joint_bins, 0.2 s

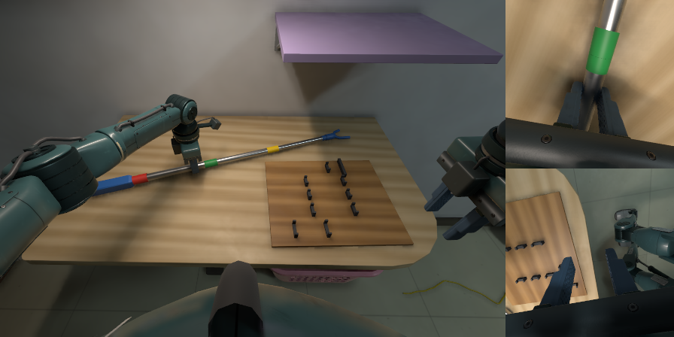R joints 109 86 -97 137 -81 96 -38, 290 -313 215, 1 1 -100, -100 -1 -1, 40. L joints 72 11 -79 40 69 -79 -45, 625 151 19, 6 4 -100, -96 -28 -7, 21. Torso joints 419. Base. Head -3 46. Camera 110 -4 529, 70 -4 -72, -5 -100 0

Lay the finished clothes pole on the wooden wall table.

128 128 128 128 128 128 128 93 128 128 128 128 128 128 128 1 128 128 128 128 128 128
